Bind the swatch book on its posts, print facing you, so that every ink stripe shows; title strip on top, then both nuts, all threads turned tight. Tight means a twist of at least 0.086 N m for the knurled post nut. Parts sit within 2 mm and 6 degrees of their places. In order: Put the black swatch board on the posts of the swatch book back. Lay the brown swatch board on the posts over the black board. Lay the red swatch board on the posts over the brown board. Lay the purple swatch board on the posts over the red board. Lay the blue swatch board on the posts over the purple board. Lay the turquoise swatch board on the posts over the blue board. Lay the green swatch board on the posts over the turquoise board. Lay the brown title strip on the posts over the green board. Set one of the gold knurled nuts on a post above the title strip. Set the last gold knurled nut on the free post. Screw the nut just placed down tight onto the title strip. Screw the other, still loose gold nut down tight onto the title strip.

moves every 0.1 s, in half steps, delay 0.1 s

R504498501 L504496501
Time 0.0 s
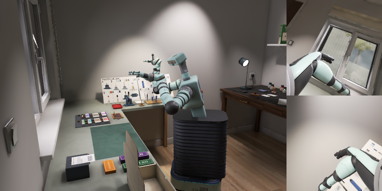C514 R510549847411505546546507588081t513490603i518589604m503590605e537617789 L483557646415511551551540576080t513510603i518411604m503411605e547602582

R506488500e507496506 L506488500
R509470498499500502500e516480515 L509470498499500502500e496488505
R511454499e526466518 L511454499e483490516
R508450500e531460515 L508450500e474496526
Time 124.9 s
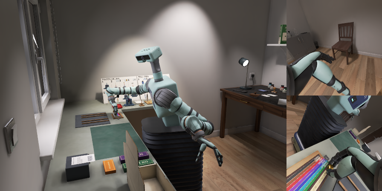C514 R436649704500600500534500406013t513524604i520548606m506551605e492607745 L573632466483582446406502534080t513510603i518411604m503410605e596627555

R502498501500604500500t501508498i499499499m500495499e584510518
R501498502500608500500t501512496i499498498m499494498
R502498501499608502500i499497498e580502513
R502498499499608502500i499494498m499492497e566500509
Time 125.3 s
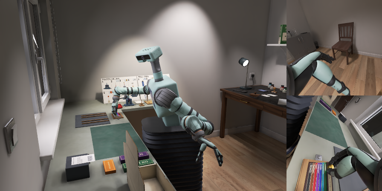C514 R436650704501600501447501415010t513527604i520548605m505551606e514609750 L574632467483582446406502534080t513510603i518411604m503410605e596627555

R501498498499608502500t501509498e549502504
R501498498501606502500e528510498
R502498499502606501500
R502498501500608500500e478536483
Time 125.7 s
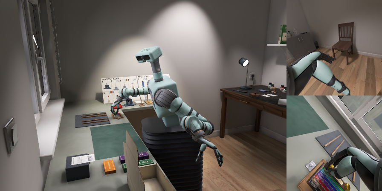C514 R436650704501600500402501481009t513527604i520548605m505551606e519610750 L573632466483582446406502534080t513510603i518411604m503410605e596627555

R502498501499610502500
R504498499502608501500
R504498499502606499500
R502498499502584501500t500504499i499496499m500495498
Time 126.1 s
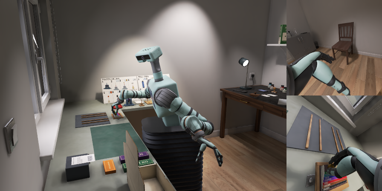C514 R436650704501600499414502552009t513528604i521549605m505551606e510617746 L573632466483582446406502534080t513510603i518411604m503410605e596627555

R502496499504540501500t499500500i499499500m500499500
R504496499502492499500t500499500i499500500m500501500
R504498501501444498500t500498500i500501500m500502500
R504498501500410500500t500497500i500501499m500502499
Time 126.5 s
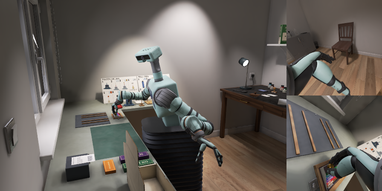C514 R436650704501600500419501559013t513527604i521551606m505552606e506620744 L573632466483582446406502534080t513510603i518411604m503410605e596627555

R502498501499396502500t500497500i500501499m500503500e580462533
R501496498499392502500t500497500i499502499m500504500
R501496498499390502500i499503499e546458522
R500496500499390502500t500499500
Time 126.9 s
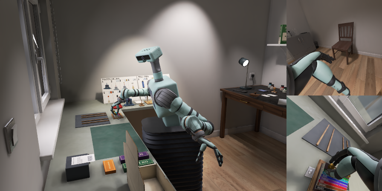C514 R437650703502600501400502492018t513524604i520553605m505556606e517613749 L574632467482582446406502534080t513510603i518411604m503410605e596627555

R499496502498392501500i500503500e495468511
R499496502498392501500m500500499
R498496501498392501500m501500499e451498496
R498494499498392499500
